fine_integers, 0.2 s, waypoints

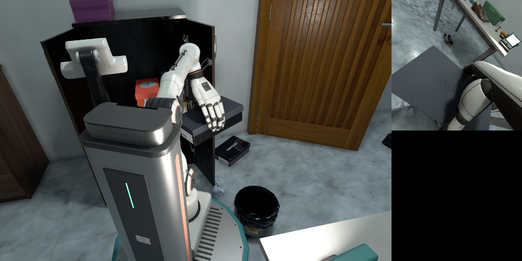R 367 -48 738, 10 14 -98, -54 -82 -17, 136, tips 22 -26 169, 30 152 173, 6 150 178, -17 148 173, -40 147 146. Base. Camera -567 -298 1315, 79 26 -56, 29 -96 -5
36699,-4833,73776,-28468,8581,-769,13630,2199,-2613,16945,3001,15245,17251,586,14953,17808,-1741,14782,17322,-3960,14706,14556,0,0,0

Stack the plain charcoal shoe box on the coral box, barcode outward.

36691,-4836,73820,-28468,8580,-786,13630,1783,-1214,17223,3062,14525,17558,567,13484,17937,-1675,14357,17427,-3912,14377,14735,-82,0,245
